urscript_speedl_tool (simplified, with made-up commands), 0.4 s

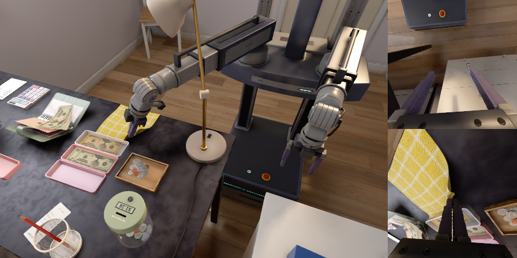R -254 658 594, -41 91 9, 37 25 -89, 2. L 334 680 448, 0 100 0, 93 0 -38, 80. Camera 1443, -2 73 68, 100 2 0

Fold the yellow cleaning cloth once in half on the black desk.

right: speedl(in_tool([0.027, -0.164, -0.017, 0.29, -0.31, 0.26]), a=5)
right: rq_move(255)
left: speedl(in_tool([0.000, 0.000, 0.000, 0.00, 0.00, 0.00]), a=5)
left: rq_move(0)
